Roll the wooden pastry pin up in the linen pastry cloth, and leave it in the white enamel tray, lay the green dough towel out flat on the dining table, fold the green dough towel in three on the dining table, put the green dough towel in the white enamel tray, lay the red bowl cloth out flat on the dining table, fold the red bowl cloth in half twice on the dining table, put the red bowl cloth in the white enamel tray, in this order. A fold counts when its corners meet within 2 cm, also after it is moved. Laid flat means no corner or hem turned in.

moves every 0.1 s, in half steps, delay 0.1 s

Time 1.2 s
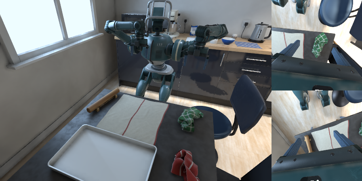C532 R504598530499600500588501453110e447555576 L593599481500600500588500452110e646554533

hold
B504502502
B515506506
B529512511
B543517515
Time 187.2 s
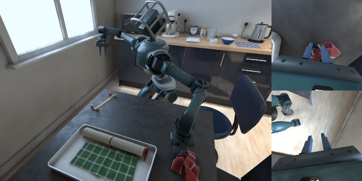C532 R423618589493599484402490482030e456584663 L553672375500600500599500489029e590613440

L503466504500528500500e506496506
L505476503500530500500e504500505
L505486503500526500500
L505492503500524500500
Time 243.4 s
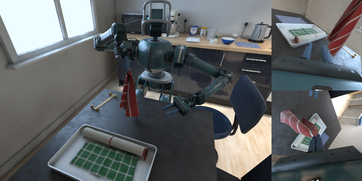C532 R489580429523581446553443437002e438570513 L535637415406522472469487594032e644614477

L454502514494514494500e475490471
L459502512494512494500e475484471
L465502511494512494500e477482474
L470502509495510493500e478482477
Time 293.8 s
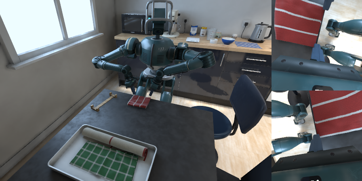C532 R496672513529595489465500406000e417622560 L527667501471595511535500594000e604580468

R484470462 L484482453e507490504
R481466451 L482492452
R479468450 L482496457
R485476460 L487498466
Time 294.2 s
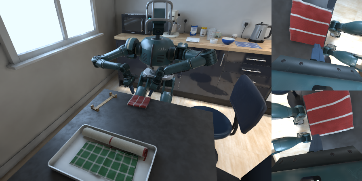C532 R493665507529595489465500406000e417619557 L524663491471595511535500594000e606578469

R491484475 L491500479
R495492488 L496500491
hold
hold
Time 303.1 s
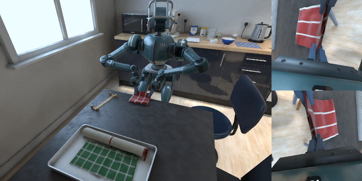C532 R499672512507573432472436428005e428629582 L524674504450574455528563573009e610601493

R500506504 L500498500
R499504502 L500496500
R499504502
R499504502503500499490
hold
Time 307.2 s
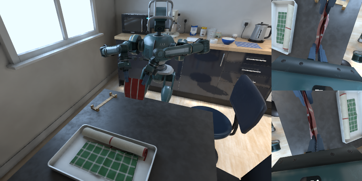C532 R485623477516588455467462414004e436599560 L510625468458588478533537587009e606571498

hold
hold
hold
hold
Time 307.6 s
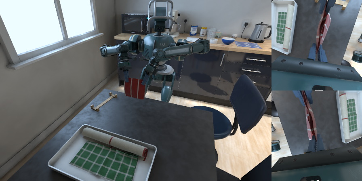C532 R485623477516588455467462414004e436599560 L510625468458588478533538587009e606571498

hold
hold
hold
hold
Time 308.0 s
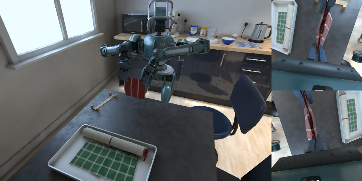C532 R485623477516588455467462414004e436599560 L510625468458588478533538587009e606571498

hold
hold
hold
hold
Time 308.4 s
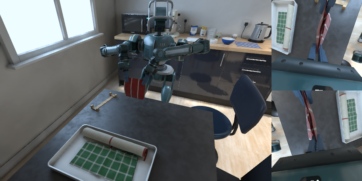C532 R485623477516588455467462414004e436599560 L510625468458588478533538587009e606571498

B501500500
B506500500
B516500500
R499502497 B529500501
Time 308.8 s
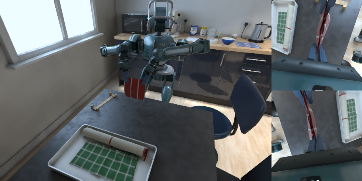C532 R485623476516588455467462414004e435599559 L510624468458588478533538586009e606571497

R497504496503500499500 B542499501
B551499501
B559499501
B564500502
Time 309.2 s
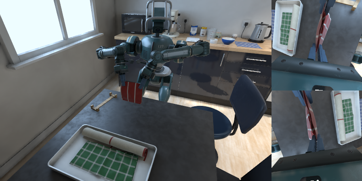C532 R479623462517588456467463413004e430599545 L504624453458588478533538587009e600571483

B567500502
B567499502
R500500500 B563499501
B558499501
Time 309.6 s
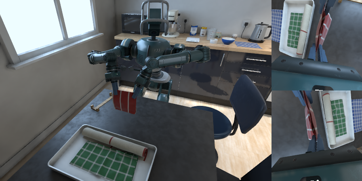C532 R469623436517588456467463413004e419599519 L494625427458588478532537587009e590571458

B550500501
B540500501
B529500501
B516499501
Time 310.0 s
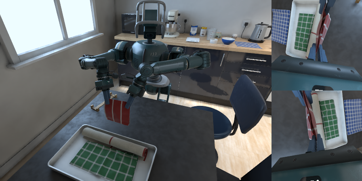C532 R461623415517588456468463413004e411599498 L486625407459588478532537587009e582571438

hold
hold
hold
hold
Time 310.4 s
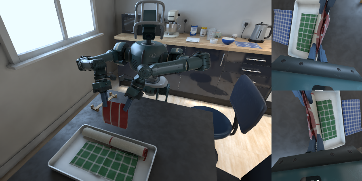C532 R460623412517588456468463413004e410599494 L485624404458588477532538587009e580571435

hold
hold
hold
hold
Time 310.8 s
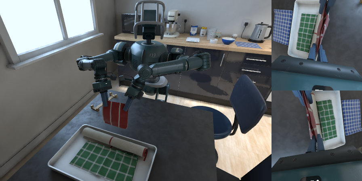C532 R460623412517588456468463413004e410599494 L485624404458588477532538587009e581571435

hold
hold
hold
hold
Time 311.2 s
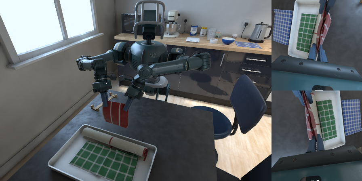C532 R460623412517588456468463413004e410599494 L485625404458588477532538587009e581571435

hold
hold
hold
R495502488499500502500 L495502488497500501500
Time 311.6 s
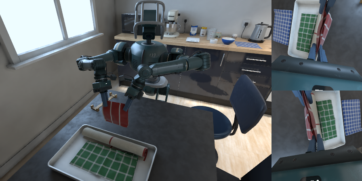C532 R460623412517588456468463413004e410599494 L485625404458588477532538587009e581571435

R487504473496500503500 L487502473
R476506447492500502500 L476506447494500503500
R467510426489502503500 L468508424488502505500
R458512408486502506500 L461512407486502506500
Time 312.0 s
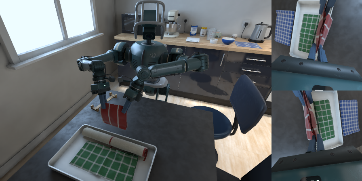C532 R457624406516587454468460414004e411599493 L482625398458587475532540586009e577572434

R455512401485502508500 L457512398484500505500
R454512399485502508500 L456510395484500505500
R452512398483502507500 L454510394483500507500
R453518400476502510500 L457518398477500508500
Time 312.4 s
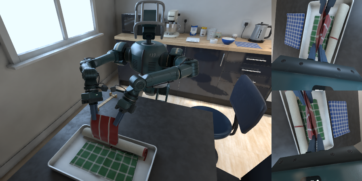C532 R449626386512583445469451419004e420599485 L474627378454583467531549581009e565580432

R457526407471502512500 L460526404469500511500
R462540414462500516500 L466538411460500515500
R467552426457500518500 L472550421455500517500
R477560449462500516500 L481560447464500513500
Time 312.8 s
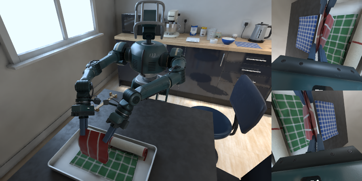C532 R441630369508574433472437427004e431602479 L466632360449574455528563572009e551591432

R488560476477500508500 L491560475478500507500
R501558507502500501500 L504556505503500499500
R509556530523502492500 L515556528522500493500
R514552546534502487500 L520552543534500487500
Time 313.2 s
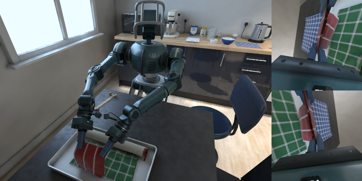C532 R438644361502561420477423441004e432611479 L462646352444560443523577559009e549600432

R519554553541500483500 L523556551541500483500
R518556555541500483500 L521556554541500483500
R518556555537500486500 L522556552537500486500
R517556550531502489500 L519554549529500488500
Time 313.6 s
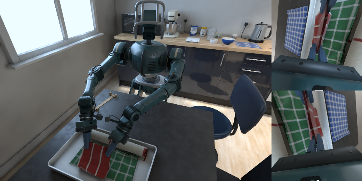C532 R442655370510578439470443423004e433612479 L466657362451578461530557577009e549602433

R515552544525502491500 L518550543525500491500
R513544536520500492500 L515544535520500492500
R509538530516500495500 L513538527515500492500
R506526519511500497500 L508526518509500496500
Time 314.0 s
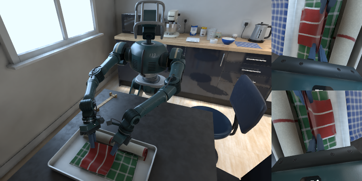C532 R445665379515587453467460415004e433615480 L470667371457587476533540586009e549605433

R503516511506500497500 L504514509505500498500
L504506502
R499504502502500501500 L502502501501500498500
hold
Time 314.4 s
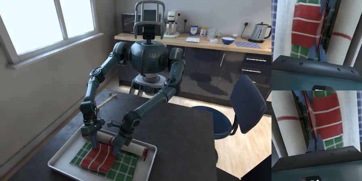C532 R446669382517589458466465413004e433616480 L471671373459589481534535587009e549607433

L501500498
hold
hold
hold
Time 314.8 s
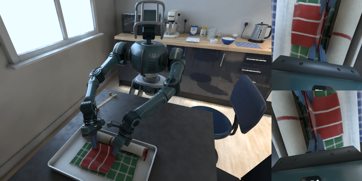C532 R446669382517589458466465413004e433616480 L471671373459589481534534587009e548607433

R499500502500500500510 L501500498500500500510
R499500502500500500509 L501498498500500500507
hold
L499498502
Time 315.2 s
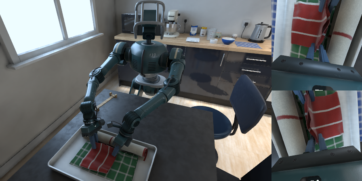C532 R446669382517589458466465413013e433616480 L471671373459589481534534587016e548607433

hold
hold
hold
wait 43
R500498500500500500505 L500500500500500500504
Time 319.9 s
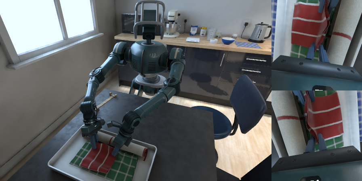C532 R446669382517589458466465413013e433616480 L471671373459589481534534587016e548607433

L500498500
hold
hold
hold
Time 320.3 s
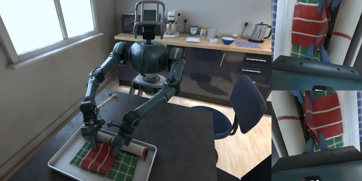C532 R446669382517589458466465413018e433616480 L471670373459589481534534587020e548607433

hold
hold
hold
hold
L501500503
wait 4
R499496502 L502496501
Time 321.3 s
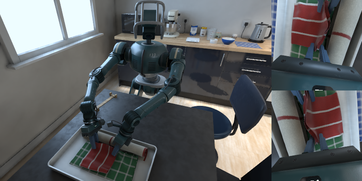C532 R446669382517589458466465413018e433616480 L471670374459589481534534587020e549607433

R498490504 L504492502
R495482504 L506484501
R494476508500500500526 L510478503500500500524e515476492
R492470511 L514468503
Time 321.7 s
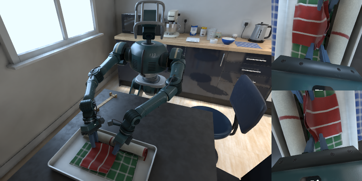C532 R445667383517589458466465413018e431615481 L472668374459589481534534587020e550605432

R489462517 L520462504
R484454521501500498500 L527454505
R480448525 L531446505
R480444525 L534444504
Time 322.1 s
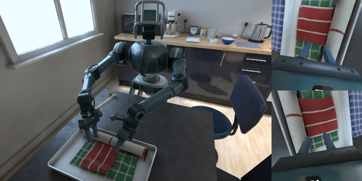C532 R442658387517589458466465413044e425613484 L477660375459589481534534587044e557599430

R481448524 L532448503
R483460518 L525460504
R489476512 L514476503
R497490505 L508490502
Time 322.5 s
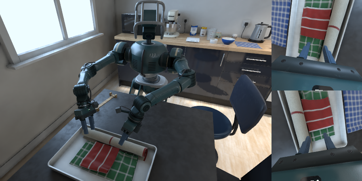C532 R439648391517589458466465413044e418609488 L483650376459589481534535587044e565592429

hold
R500500500
hold
R497500501500500500516 L501500498500500500516
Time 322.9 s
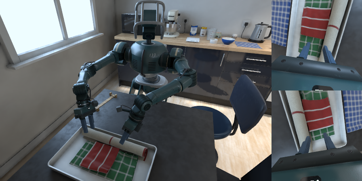C532 R439648392517589458466466412044e417608488 L483649376459589481534534587044e567591429

R490498502 L507498495
R478494507 L519494490
R459486512 L539486482
R445480518 L555480477
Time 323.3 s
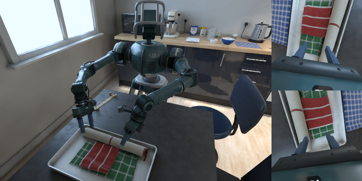C532 R436647392517589458466466413060e416608489 L485649375459589481534534587060e568591429

R434478522 L564478473
R436478523 L561480474
R453484516 L545484479
R469490511 L530490486
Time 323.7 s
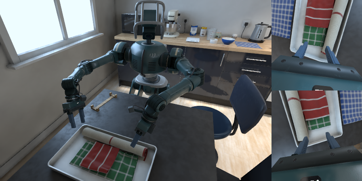C532 R422642397517589458466465413060e411606493 L498644369459589481534534587060e576590429

R486496504 L513496493
hold
hold
hold
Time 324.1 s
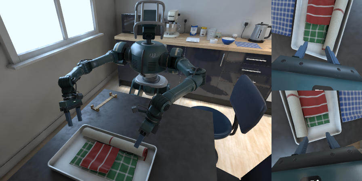C532 R420641398517589458466465412060e410605495 L501643368459589481534534587060e578590430

hold
hold
hold
hold
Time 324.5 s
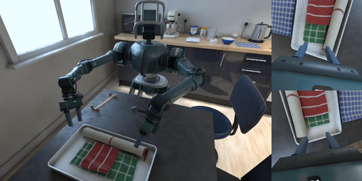C532 R420641398517589458466465412060e410605495 L501643368459589481534534587060e578590430

hold
hold
hold
hold
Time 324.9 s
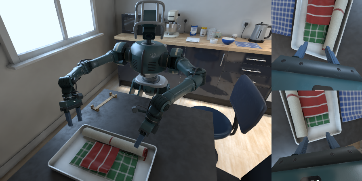C532 R420641398517589458466465412060e410605495 L501643368459589481534534587060e578590430

done
